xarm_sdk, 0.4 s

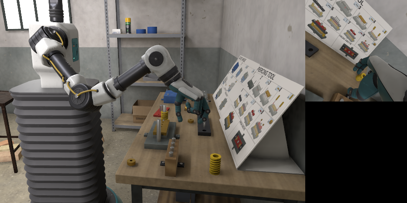R 589 -463 137, 0 0 -100, 99 -15 0, 47, tips 15 16 125, 24 78 125, 7 78 125, -10 40 66, -21 39 59. Base. Camera 484 -1191 411, -2 96 -28, 100 2 -1
arm.set_servo_cartesian([589.0, -463.5, 137.3, 179.9, 0.0, 81.5])
arm.set_gripper_position(419)
arm.move_thumb(15.0, 15.6, 124.8)
arm.move_index(24.1, 78.0, 125.4)
arm.move_middle(6.6, 77.8, 125.3)
arm.move_ring(-9.9, 40.1, 66.2)
arm.move_little(-21.0, 39.0, 59.4)
base.move(0.0, 0.0, 0.0)

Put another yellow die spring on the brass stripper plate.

arm.set_servo_cartesian([589.3, -462.0, 137.7, 179.9, 0.1, 81.5])
arm.set_gripper_position(418)
arm.move_thumb(14.9, 15.8, 124.8)
arm.move_middle(6.6, 78.6, 125.2)
arm.move_ring(-9.9, 40.1, 66.3)
arm.move_little(-20.7, 39.0, 59.4)
base.move(23.7, -73.8, -0.1)
